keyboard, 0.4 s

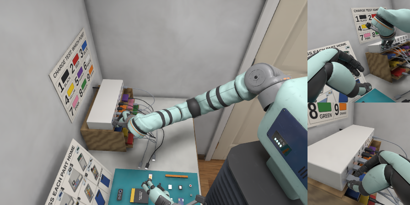R -163 683 542, -64 77 6, 6 -3 100, 3, tips 15 29 104, 13 51 105, 5 38 53. L 4 667 264, -16 69 70, 84 47 -26, 26, tips 13 -20 104, 18 -58 105, 4 -58 105. Base. Camera 875, 0 71 70, 100 0 0

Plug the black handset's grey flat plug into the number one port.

R> d3 w1 x2 thumb -1 -1 1 index 0 3 1
